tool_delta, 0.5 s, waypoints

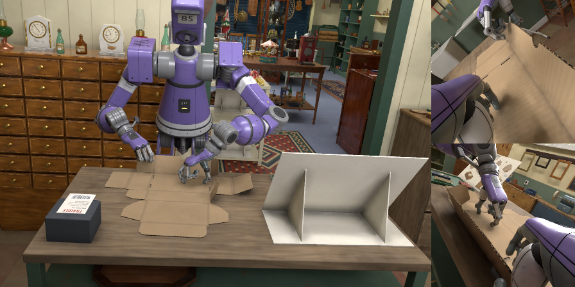R -223 597 1399, 33 94 -8, 60 -27 -75, 24, tips 16 19 106, 16 74 108, 6 43 74, -10 40 66. L -37 621 1307, 1 99 -11, 99 0 11, 40, tips 15 -9 116, 15 -83 116, 6 -44 75, -10 -40 66. Base. Camera 630, 2 33 94, 100 -7 0

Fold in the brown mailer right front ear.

R494511499501501494501t500500500i500500500m500501500r500500500 L501501505499500500499t500499500i500499501m501500500r501500500 B500500500
